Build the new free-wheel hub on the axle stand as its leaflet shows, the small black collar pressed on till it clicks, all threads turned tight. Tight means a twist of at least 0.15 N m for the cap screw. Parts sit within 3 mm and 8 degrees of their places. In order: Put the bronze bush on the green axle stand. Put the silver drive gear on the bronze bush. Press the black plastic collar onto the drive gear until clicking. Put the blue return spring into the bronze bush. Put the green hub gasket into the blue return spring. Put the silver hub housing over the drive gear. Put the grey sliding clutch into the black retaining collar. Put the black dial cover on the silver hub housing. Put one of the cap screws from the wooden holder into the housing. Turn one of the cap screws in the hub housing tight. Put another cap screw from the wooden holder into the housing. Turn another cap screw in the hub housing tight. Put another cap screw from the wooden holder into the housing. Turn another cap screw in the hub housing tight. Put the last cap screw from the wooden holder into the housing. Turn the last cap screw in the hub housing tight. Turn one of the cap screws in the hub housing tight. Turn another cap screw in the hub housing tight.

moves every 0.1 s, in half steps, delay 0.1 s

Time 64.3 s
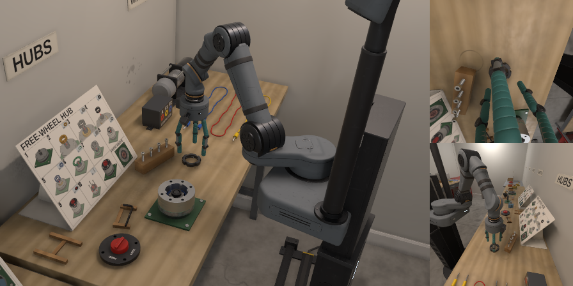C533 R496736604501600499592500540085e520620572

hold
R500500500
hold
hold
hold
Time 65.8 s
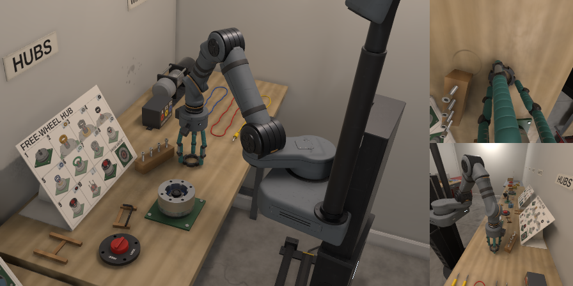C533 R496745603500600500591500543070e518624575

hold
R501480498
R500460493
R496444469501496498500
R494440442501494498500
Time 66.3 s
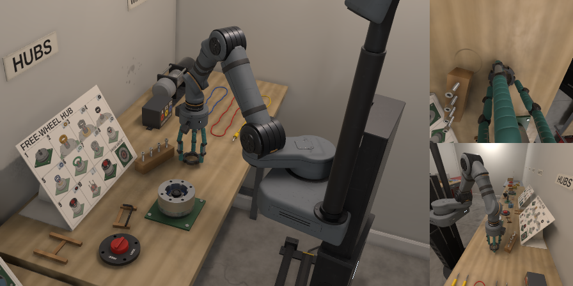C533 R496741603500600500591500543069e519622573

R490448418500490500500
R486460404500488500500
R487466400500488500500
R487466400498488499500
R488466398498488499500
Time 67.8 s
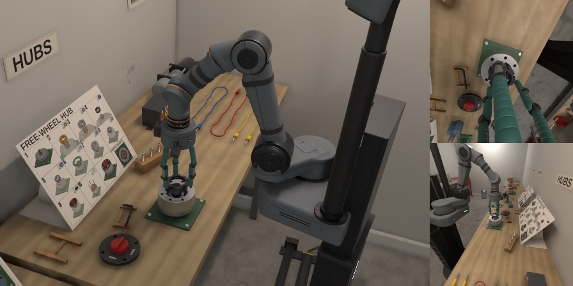C533 R487719536500600501575499566069e531608524

R502508501
hold
R500500500
hold
hold
R499504502500498500500
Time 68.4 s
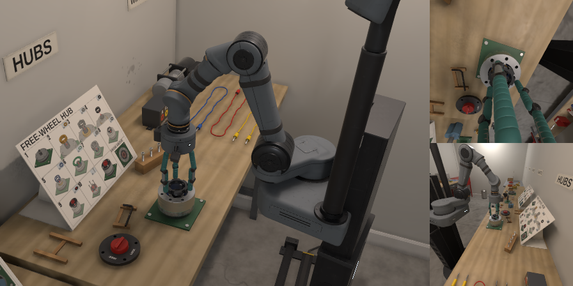C533 R487722536500600500575500566069e529608525

R498512503
R498514503
R501512503
R502506501
R500502500
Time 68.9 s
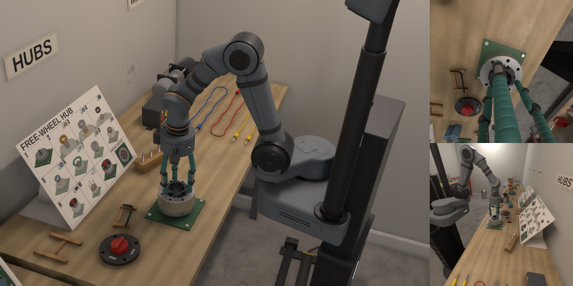C533 R487725536500600500574500567069e527609525

hold
hold
R500504500
R500510500500500500510
R500508500500500500508
R500502500
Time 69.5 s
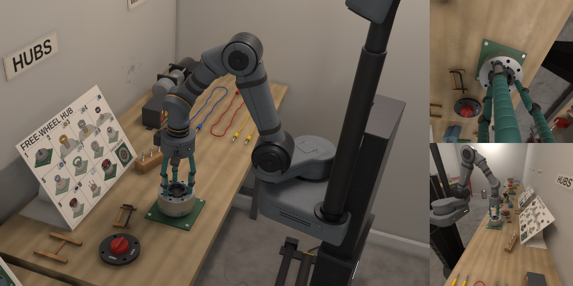C533 R487727536500600500574500567070e526610526

hold
hold
hold
R490490489500496500540
R479482473500492500540
R460486447500484500540
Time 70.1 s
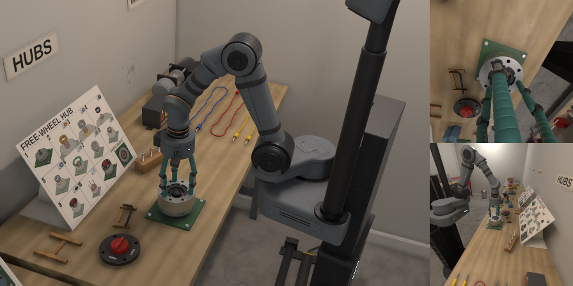C533 R486726535500600500574500568078e526610525

R444496427500476500540
R434500417500474500540
R430500412500472500500
R431500410499472502500
R431500410499472502500
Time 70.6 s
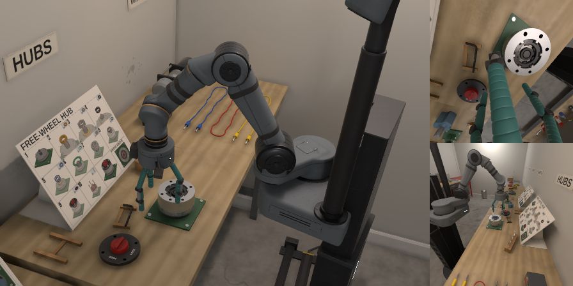C533 R470724514501600501556499583118e515616514

R430500412499472502500e456540454
R432504413499472502500
R440516423499476502500
R451534439498480503500
R471554468496488502500
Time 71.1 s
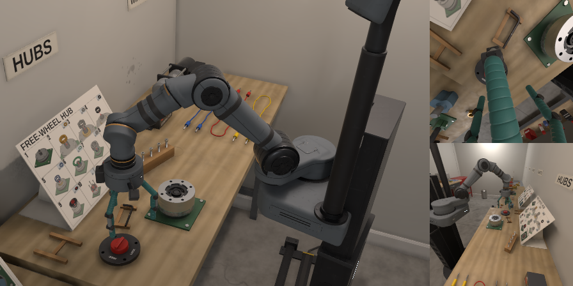C533 R454726493501600501536498593128e505625504

R487568490
R496562500
R499546502
R500524500
R501508503
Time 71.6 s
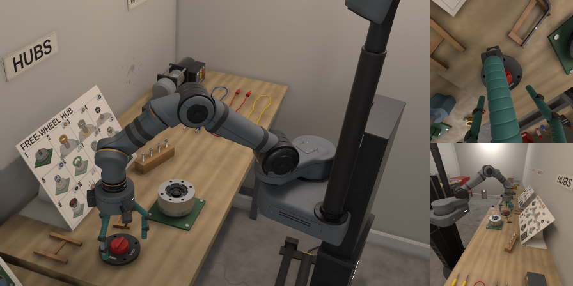C533 R450741488500600500531500595128e498634501

R499500502
hold
R500502500
R503512499
R506524499
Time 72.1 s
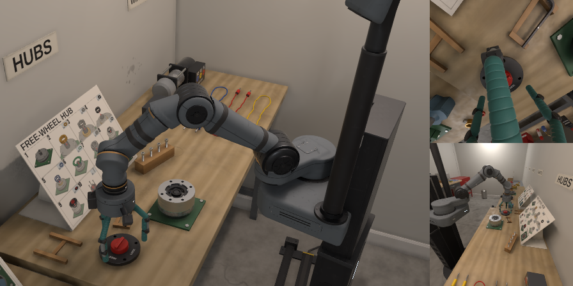C533 R450742488500600500531500595128e497635501

R504528498
R503526499500500500479
R501516498
R500506500
hold
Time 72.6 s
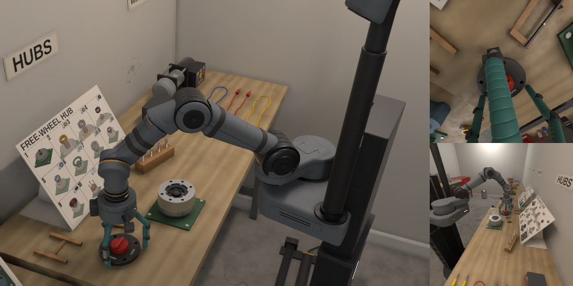C533 R451748488500600500531500595121e496638500

hold
R500480500
R502456501
R500424500500500500490
R506408506
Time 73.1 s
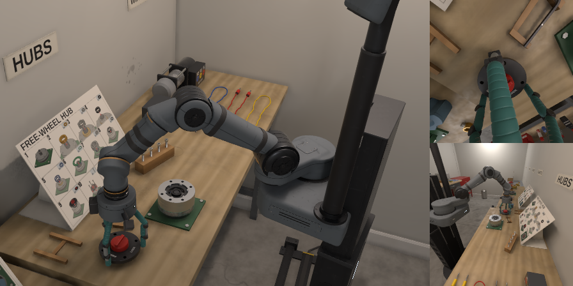C533 R451744488500600500531500595114e497635501

R523416531
R544440558
R560462577
R567478586
R569486590e551462539
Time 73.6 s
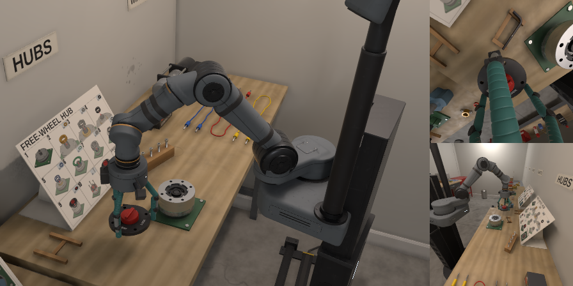C533 R459726499499600499531501595114e509621508

R569488590
R570488588
R569488590
R566488588
R559492579
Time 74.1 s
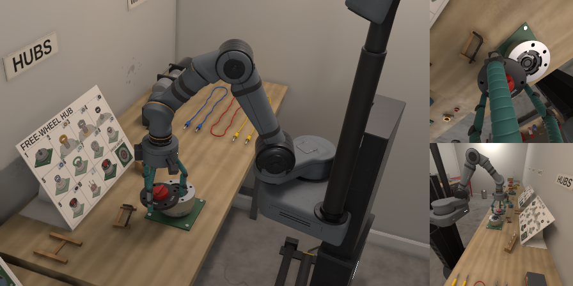C533 R477723522499600499531501595114e523611520

R545504556
R527514533
R509512515
R502504504
hold
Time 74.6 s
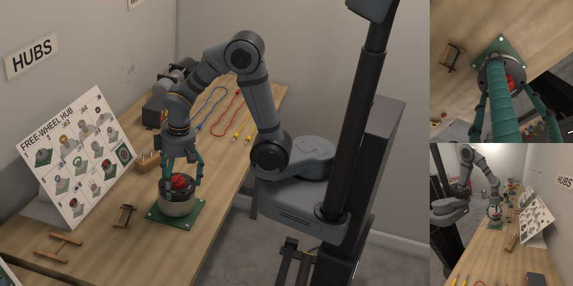C533 R487725536500600500531500595114e527609526

hold
R499504502
R498512503500502500500
R499516502
R500514500
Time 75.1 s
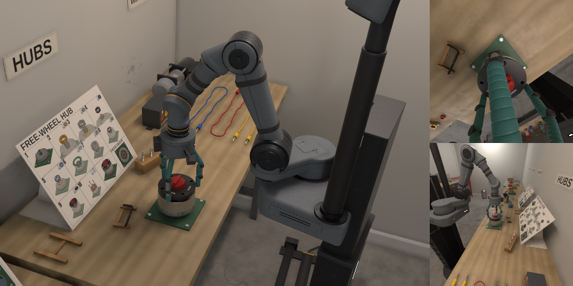C533 R487727536500600500532500595114e526609526

hold
hold
hold
hold
R500500500500500500510
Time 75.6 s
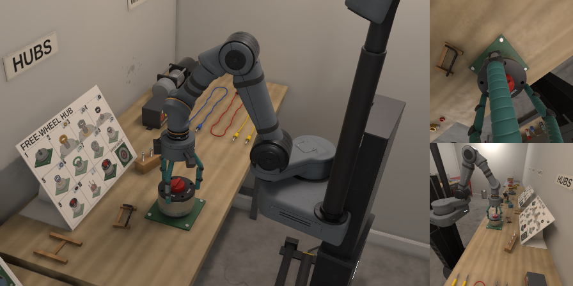C533 R487729536500600500532500595114e524610527

hold
hold
hold
hold
hold
R500492500
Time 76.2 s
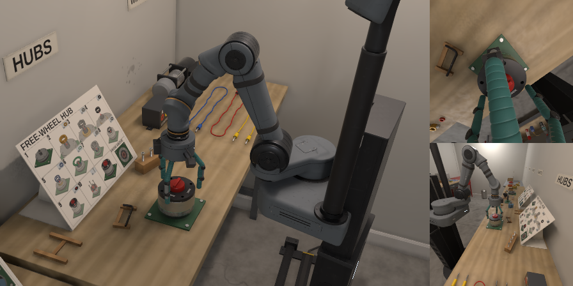C533 R487729536500600500532500595124e524610527

R500474500
R499450502
R499428502
R491430515500488500460
R475450541500470500460
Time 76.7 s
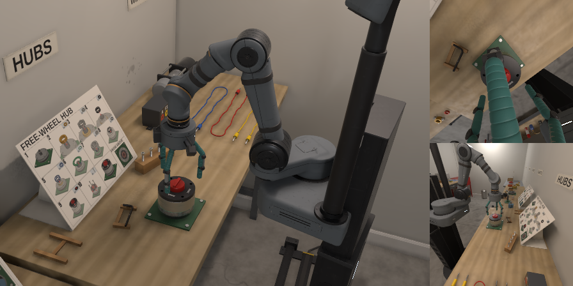C533 R486716536500600500531500595124e531607526

R459480566501456498460
R448504581499446497460
R445516586498440499460
R445520586500440500460
R446520587502442501460
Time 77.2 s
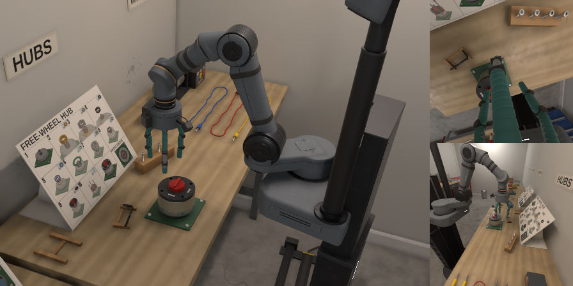C533 R473715558501600500480500598083e520610541

R445520586501442503460
R445518586499440502460
R446518587499440502460
R450518580501446503468
R455518569501452503500
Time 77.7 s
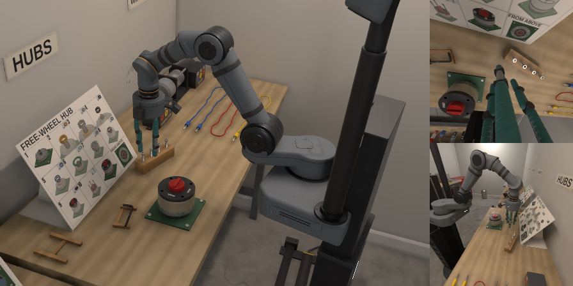C533 R460719578501600499436501577042e509617556

R467520550501464503500
R479524530502478501500
R490520513502490501500
R496510502
hold
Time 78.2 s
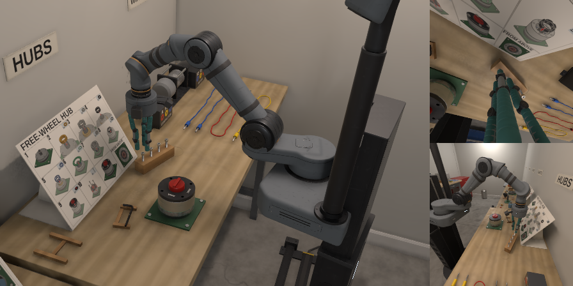C533 R453725588501600500420501560024e502625566

hold
R501510498
R501522494
R501528494
R501524498500500500483
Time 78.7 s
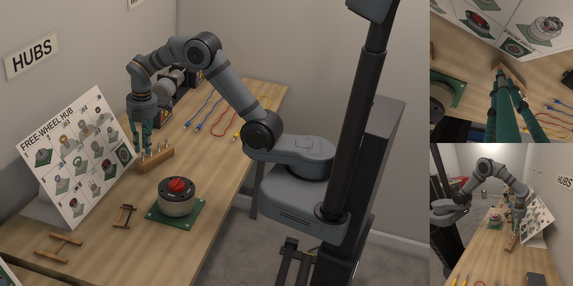C533 R454728587500600500420500560024e501626566

R500514500
R500506500
hold
hold
R500482500
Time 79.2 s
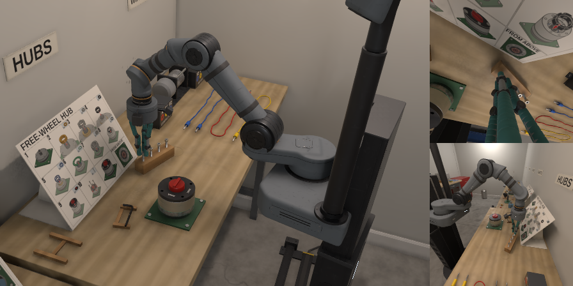C533 R454730587500600500420500560012e500626566

R500460500
R501432498500498500500
R507420493500492500500e528472482
R527428472500476500500
R549448448500456500500
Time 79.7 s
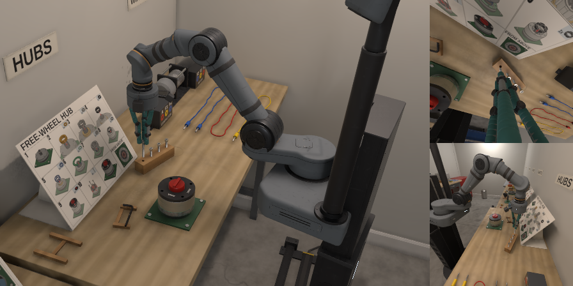C533 R455716586499600500417499556012e505622564

R563464433501442498500
R571474427499436497500
R574482423499434497500
R574482423499434497500
R574480423499434497500
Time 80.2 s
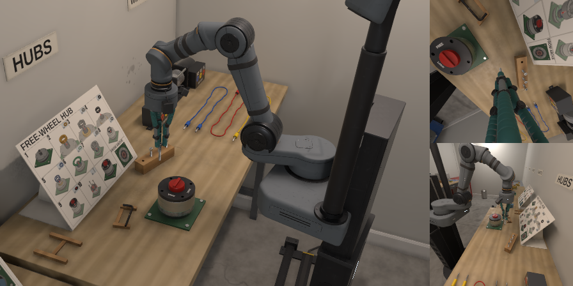C533 R474707565498600501400498498012e526607549

R574480423499434497500
R574482423499432497500e575486459
R572484425500434496500
R564490431500442496500
R553500446498452496500
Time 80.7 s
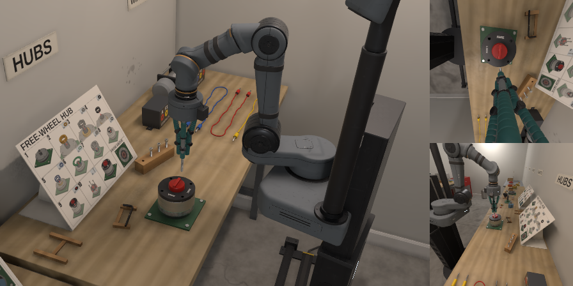C533 R492702547499600501415500447012e544604540

R533518466498470496500
R514528485498486499500
R503520495
R501508498
R502500501500500500500
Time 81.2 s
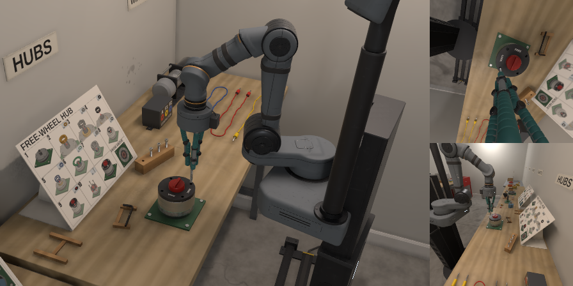C533 R498706541500600500427500432012e550604538

hold
R500500500
R497508501
R498516503
R499520502500498500500
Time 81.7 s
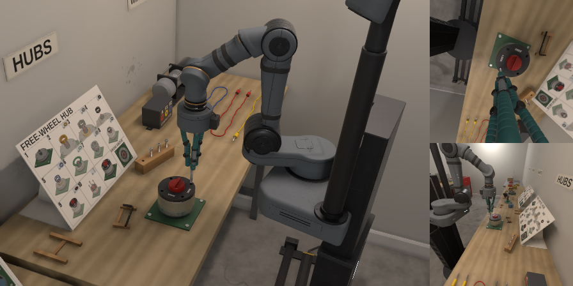C533 R498707541500600500427500432012e549604538

R500522500500494500500
R500532500500486500500
R500542500500480500500
R498544499500478500500
R499540497500480500500
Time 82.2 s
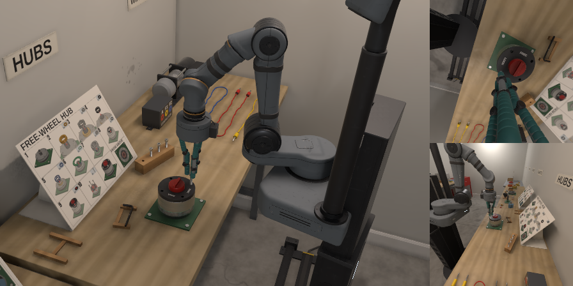C533 R498716541501600500435501424012e543604539

R499532497499488502500
R500522500
hold
R501504498
hold
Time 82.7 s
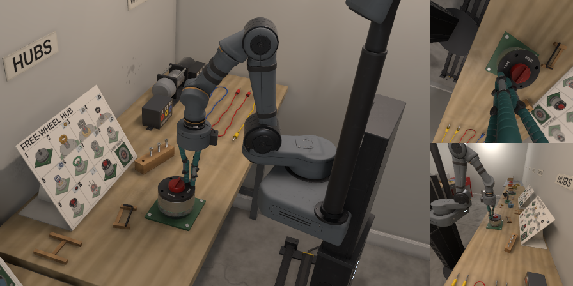C533 R497722541499600500441500419012e537604540

hold
R499504497500516500500
R499504497500538500500
R499504497500570500500
R499504497498598499500e495502478
